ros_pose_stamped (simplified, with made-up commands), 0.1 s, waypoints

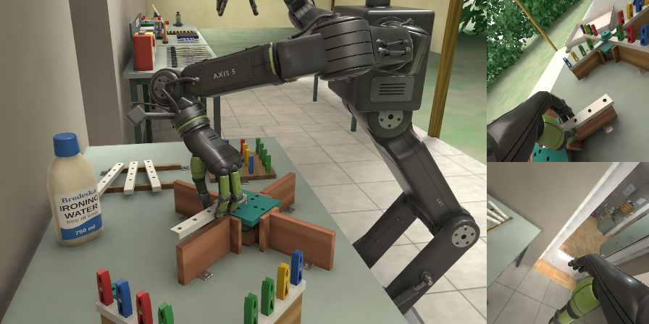R 354 -382 383, 0 0 -100, 100 0 0, 96, tips 15 -12 123, 21 106 124, 4 106 125, -13 107 122, -28 104 102. L 453 473 104, 0 3 -100, 75 -67 -2, 15, tips 16 -32 124, 24 -62 126, 6 -61 125, -10 -43 56, -22 -42 51. Base. Camera 456 1151 464, -7 -92 -38, -100 8 0
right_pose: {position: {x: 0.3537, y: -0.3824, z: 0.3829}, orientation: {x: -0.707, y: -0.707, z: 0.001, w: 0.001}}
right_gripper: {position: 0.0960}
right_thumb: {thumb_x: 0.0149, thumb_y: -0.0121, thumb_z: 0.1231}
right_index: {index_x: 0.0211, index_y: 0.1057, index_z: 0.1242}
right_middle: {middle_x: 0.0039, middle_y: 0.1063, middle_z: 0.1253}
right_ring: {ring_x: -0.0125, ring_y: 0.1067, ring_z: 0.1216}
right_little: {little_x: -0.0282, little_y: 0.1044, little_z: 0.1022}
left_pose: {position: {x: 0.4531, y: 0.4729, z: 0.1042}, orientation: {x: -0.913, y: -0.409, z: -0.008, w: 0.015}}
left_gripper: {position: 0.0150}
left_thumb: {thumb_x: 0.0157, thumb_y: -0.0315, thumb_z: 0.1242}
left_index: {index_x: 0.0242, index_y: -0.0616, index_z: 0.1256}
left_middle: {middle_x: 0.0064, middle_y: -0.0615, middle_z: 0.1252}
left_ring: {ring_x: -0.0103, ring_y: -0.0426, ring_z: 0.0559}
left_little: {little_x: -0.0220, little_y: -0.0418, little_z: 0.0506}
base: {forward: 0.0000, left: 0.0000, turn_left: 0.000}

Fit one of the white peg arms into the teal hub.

right_pose: {position: {x: 0.3533, y: -0.3824, z: 0.3830}, orientation: {x: -0.707, y: -0.707, z: 0.001, w: 0.000}}
right_thumb: {thumb_x: 0.0149, thumb_y: -0.0120, thumb_z: 0.1231}
left_pose: {position: {x: 0.4531, y: 0.4728, z: 0.1049}, orientation: {x: -0.913, y: -0.408, z: -0.009, w: 0.015}}
left_gripper: {position: 0.0010}
left_thumb: {thumb_x: 0.0170, thumb_y: -0.0461, thumb_z: 0.1199}
left_index: {index_x: 0.0220, index_y: -0.0539, index_z: 0.1228}
left_middle: {middle_x: 0.0063, middle_y: -0.0542, middle_z: 0.1223}
left_ring: {ring_x: -0.0097, ring_y: -0.0422, ring_z: 0.0558}
left_little: {little_x: -0.0216, little_y: -0.0418, little_z: 0.0505}
base: {forward: 0.0005, left: -0.0003, turn_left: 0.000}
